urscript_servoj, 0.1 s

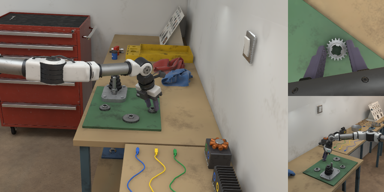R joints 6 88 -95 45 -83 65 -16, 948 261 40, 21 29 -93, 81 -59 0, 38. Torso joints 635. Camera 1034 -1051 699, -9 90 -42, 99 12 4
servoj([0.1057, 1.5307, -1.6500, 0.7922, -1.4468, 1.1334, -0.2771])
rq_move(167)
set_torso([0.635])

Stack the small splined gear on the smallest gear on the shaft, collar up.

servoj([0.1052, 1.5275, -1.6511, 0.7916, -1.4480, 1.1299, -0.2774])
